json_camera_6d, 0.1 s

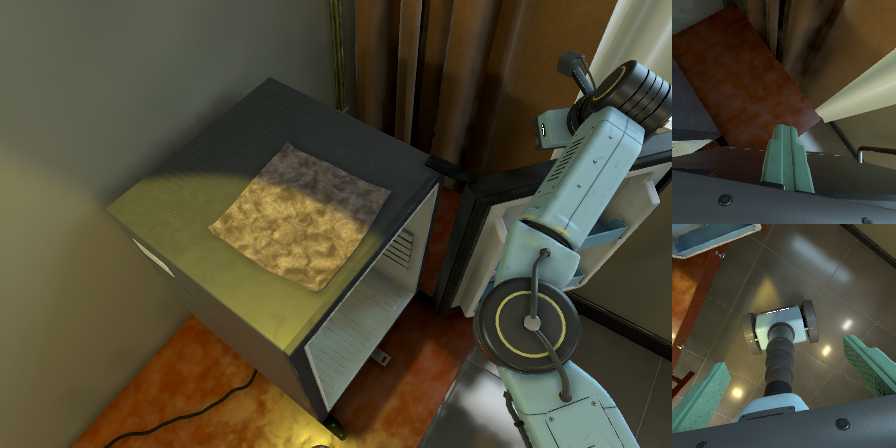R 597 47 487, 6 55 83, 98 -17 4, 110. L 344 -132 727, -2 6 100, 99 -13 3, 0. Camera 1785, -6 -55 -83
{"right": {"position": [0.597, 0.047, 0.487], "rotation": [-0.165, -0.816, 0.555, 0.985, -0.169, 0.044], "gripper": 0.110}, "left": {"position": [0.344, -0.132, 0.727], "rotation": [-0.130, -0.990, 0.058, 0.991, -0.129, 0.030], "gripper": 0.000}}

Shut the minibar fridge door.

{"right": {"position": [0.597, 0.047, 0.487], "rotation": [-0.165, -0.816, 0.555, 0.985, -0.169, 0.044], "gripper": 0.110}, "left": {"position": [0.346, -0.126, 0.723], "rotation": [-0.131, -0.990, 0.059, 0.991, -0.129, 0.030], "gripper": 0.000}}
